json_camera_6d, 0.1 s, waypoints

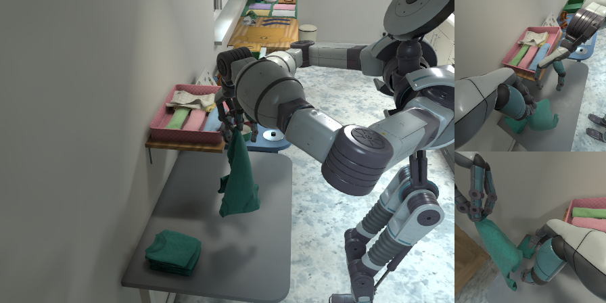R 55 -46 1429, 13 97 -18, -99 13 -3, 60, tips 21 18 153, 30 98 155, 5 98 154. L 34 -88 1262, 31 84 45, 62 19 -76, 0, tips 19 -50 153, 30 -58 153, 3 -64 156. Base. Camera 1892, -1 -83 -56
{"right": {"position": [0.055, -0.046, 1.429], "rotation": [0.007, -0.186, -0.983, -0.991, 0.129, -0.031], "gripper": 0.060, "thumb": [0.021, 0.018, 0.153], "index": [0.030, 0.098, 0.155], "middle": [0.005, 0.098, 0.154]}, "left": {"position": [0.034, -0.088, 1.262], "rotation": [0.726, -0.512, 0.458, 0.616, 0.189, -0.765], "gripper": 0.000, "thumb": [0.019, -0.050, 0.153], "index": [0.030, -0.058, 0.153], "middle": [0.003, -0.064, 0.156]}, "base": [0.000, 0.000, 0.000]}

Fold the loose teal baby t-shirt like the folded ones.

{"right": {"position": [0.055, -0.045, 1.429], "rotation": [0.008, -0.184, -0.983, -0.992, 0.125, -0.031], "gripper": 0.060, "thumb": [0.021, 0.018, 0.153], "index": [0.030, 0.098, 0.155], "middle": [0.005, 0.098, 0.154]}, "left": {"position": [0.032, -0.087, 1.260], "rotation": [0.795, -0.467, 0.387, 0.538, 0.250, -0.805], "gripper": 0.000, "thumb": [0.025, -0.082, 0.139], "index": [0.028, -0.040, 0.145], "middle": [0.007, -0.050, 0.149]}, "base": [0.000, 0.000, 0.000]}
